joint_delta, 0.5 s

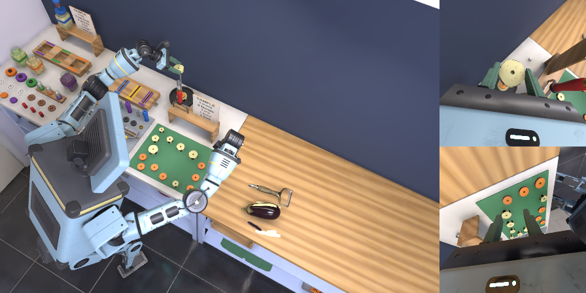R joints 114 21 -61 48 91 -115 -75, 611 -204 180, -26 26 -93, -94 -30 18, 44. L joints 113 33 -52 53 -97 70 -23, 763 286 276, 61 -45 -65, -59 -81 0, 51. Torso joints 412. Base. Camera 100 -737 1612, 35 34 -87, 77 -64 5

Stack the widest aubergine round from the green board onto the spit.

R500500500499500500500500 L507484498463498493479495 B500500500
